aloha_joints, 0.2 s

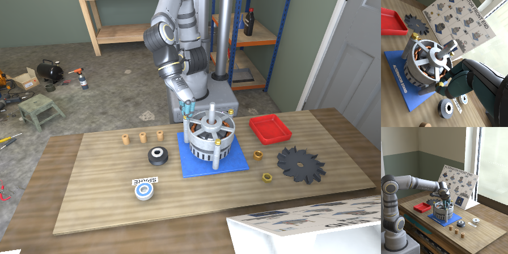R joints -22 -12 -42 118 23 47 -57, 419 -73 130, -2 0 -100, 92 40 -2, 2, tips 13 29 104, 14 49 105, 6 37 54. Torso joints 405. Base. Camera 913 -127 527, -74 10 -67, 14 99 -1
[-0.381, -0.210, -0.737, 2.057, 0.399, 0.825, -0.992, 0.02, 0.013, 0.029, 0.104, 0.014, 0.049, 0.105, 0.006, 0.037, 0.054, 0.405, 0.000, 0.000, 0.000]

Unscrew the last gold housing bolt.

[-0.395, 0.158, -0.961, 1.796, 0.785, 1.390, -1.854, 0.00, 0.014, 0.039, 0.100, 0.015, 0.037, 0.101, 0.006, 0.038, 0.052, 0.405, 0.000, 0.000, -0.001]
